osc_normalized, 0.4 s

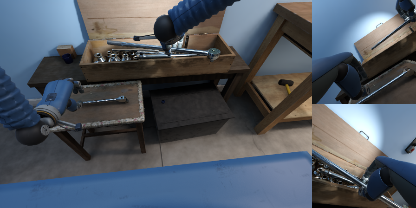R 818 -161 805, 33 -18 -93, 88 -31 37, 11, tips 28 51 199, 37 89 200, 7 87 201, -21 90 192. L 634 331 676, 57 0 -82, -82 -1 -57, 35, tips 26 -44 198, 37 -105 200, 7 -105 199, -22 -107 194. Camera 98 -7 1240, 62 -7 -78, -10 -99 0

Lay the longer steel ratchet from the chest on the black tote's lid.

[-0.211, -0.467, -0.107, 0.012, 0.034, 0.079, 1.00, 0.000, 0.000, 0.000, 0.000, 0.000, 0.000, 0.000, 0.000, 0.000, 0.000, 0.000, 0.000, -0.001, -0.003, 0.002, 0.000, 0.000, 0.000, 0.54, 0.000, 0.000, 0.000, 0.000, 0.000, 0.000, 0.000, 0.000, 0.000, 0.000, 0.000, 0.000]
